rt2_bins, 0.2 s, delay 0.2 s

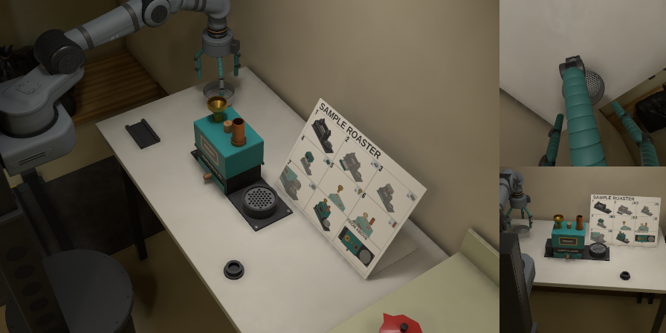R 705 124 76, 0 1 -100, -100 -10 0, 128. Base. Camera -123 -1347 1368, 38 59 -71, 84 -54 0

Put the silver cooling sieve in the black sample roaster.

0 128 128 128 128 128 128 0 128 128 128
